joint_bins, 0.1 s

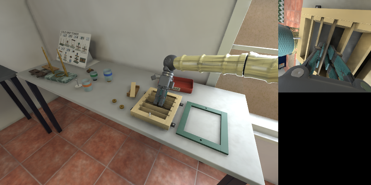R joints 110 23 65 87 144 87 -21, 691 16 33, -56 17 -81, 78 -24 -58, 16. Torso joints 454. Base. Camera 136 17 498, 79 16 -59, 20 -98 0

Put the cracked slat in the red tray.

128 128 128 128 128 128 128 0 128 128 128 128
